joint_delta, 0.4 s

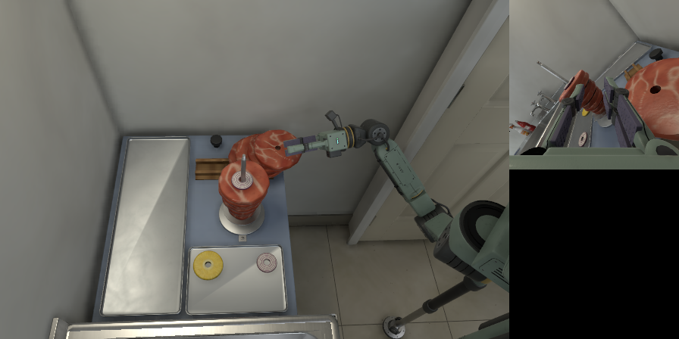R joints 83 35 -64 122 -82 62 10, 720 -6 176, 59 80 -7, 49 -43 -76, 33. Torso joints 607. Base. Camera 388 591 1089, 33 -43 -84, -75 -66 4

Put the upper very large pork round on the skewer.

R549501495507452492678500 B500500500
